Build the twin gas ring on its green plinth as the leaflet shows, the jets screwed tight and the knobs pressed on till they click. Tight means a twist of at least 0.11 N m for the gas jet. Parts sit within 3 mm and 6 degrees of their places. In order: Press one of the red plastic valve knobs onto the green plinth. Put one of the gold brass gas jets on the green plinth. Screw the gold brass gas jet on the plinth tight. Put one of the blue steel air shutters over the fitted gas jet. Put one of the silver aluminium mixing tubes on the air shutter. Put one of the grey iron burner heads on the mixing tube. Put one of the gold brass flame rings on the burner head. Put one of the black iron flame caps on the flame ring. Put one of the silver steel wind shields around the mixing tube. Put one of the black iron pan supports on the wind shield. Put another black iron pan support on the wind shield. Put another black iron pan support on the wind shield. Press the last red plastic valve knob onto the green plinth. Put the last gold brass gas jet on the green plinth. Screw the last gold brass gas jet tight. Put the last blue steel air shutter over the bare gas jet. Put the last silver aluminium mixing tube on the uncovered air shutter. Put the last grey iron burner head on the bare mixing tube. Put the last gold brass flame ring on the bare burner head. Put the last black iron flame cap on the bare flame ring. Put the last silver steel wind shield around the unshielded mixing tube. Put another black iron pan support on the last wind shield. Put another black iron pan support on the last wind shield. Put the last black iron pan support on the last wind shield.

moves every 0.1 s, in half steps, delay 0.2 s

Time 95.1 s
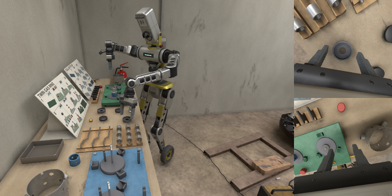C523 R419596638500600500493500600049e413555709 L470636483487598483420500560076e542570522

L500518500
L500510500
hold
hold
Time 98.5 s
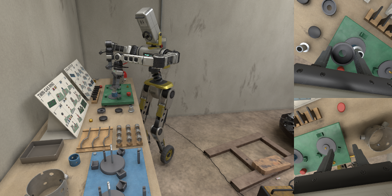C523 R419596638500600500493500600049e413555709 L442608551481598490456500590059e522557529

L487516534500504500500
L493518516
L499512504
hold
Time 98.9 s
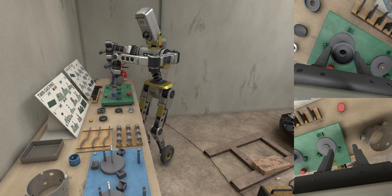C523 R419596638500600500493500600049e413555709 L438610561481598492461500592059e514558534

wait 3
L500500500
L499502499
L499506499
L500510500
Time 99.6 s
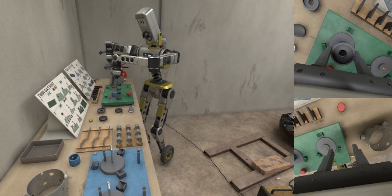C523 R419596638500600500493500600049e413555709 L438611561481598492461500592059e514559535

L500510500
L500510500
L500512500
hold
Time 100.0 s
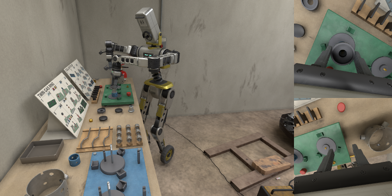C523 R419596638500600500493500600049e413555709 L438613561480598492461500592059e514560535

hold
L500502500500500500518
hold
hold
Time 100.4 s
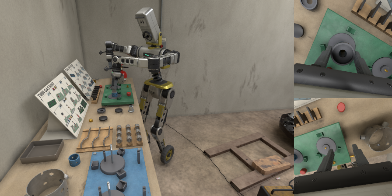C523 R419596638500600500493500600049e413555709 L438614561480598492461500592059e513560535

hold
R499500501500500500517
R489502509501502499500 L500488500
R478508520501506499500 L503472500
R463514536499520499500 L520456497500498500500
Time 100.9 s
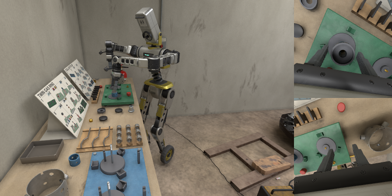C523 R419596638500600500493500600049e413555709 L438615561480598492461500592077e513560535

R449518548500536497500 L544448489501494499500
R443520554498548496500 L570454478503488497500
R443520554498558496500 L594466473503482494500
R445520552498562496500 L607474472504476493500e582480462
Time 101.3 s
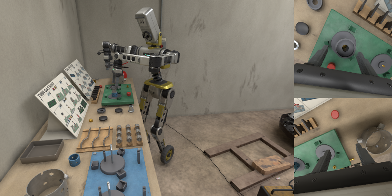C523 R411598646502600500508500600066e417560715 L442606560481598492459500591077e517556532

R445520552498562496500 L610480472504474493500
R445520552498562496500e528524523 L609484469504474493500
R443518551498562496500 L609484469505476491500
R443520551497562497500 L610484472505474491500
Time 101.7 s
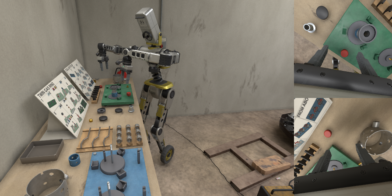C523 R399603657505600497550500587066e425565723 L463600554486599491445499583077e534552524

R442520553497562497500 L610486472505474491500
R442520553496562499500 L611486470507474493500
R442520553496562499500 L611484470506474494500
R442520553494562500500e509510505 L611486470506476494500
